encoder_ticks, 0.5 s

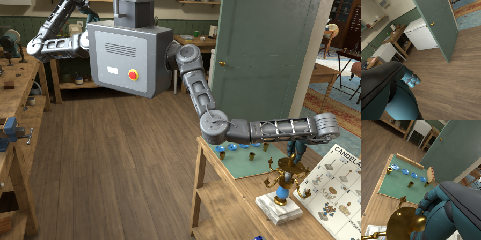R joints -52 32 88 80 93 -103 -86, 18 -727 282, 1 0 -100, 91 41 1, 30, tips 15 24 124, 24 69 125, 7 69 125, -10 40 64. L joints -35 69 84 124 90 -102 13, 325 501 572, 0 0 -100, -100 0 0, 96, tips 15 12 123, 21 -106 124, 4 -106 125, -13 -107 122. Torso joints 564. Base. Camera -964 -666 861, 81 36 -46, 43 -90 6
1456,2416,3054,2963,3107,878,1066,30,15,24,124,24,69,125,7,69,125,-10,40,64,1645,2831,3001,3454,3076,887,2192,96,15,12,123,21,-106,124,4,-106,125,-13,-107,122,564,0,0,2048

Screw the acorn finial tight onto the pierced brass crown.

1437,2481,3023,2894,3122,793,898,29,15,24,124,24,69,125,7,69,125,-10,40,65,1645,2831,3001,3454,3076,888,2193,96,15,12,123,21,-106,124,4,-106,125,-13,-107,122,564,0,0,2048
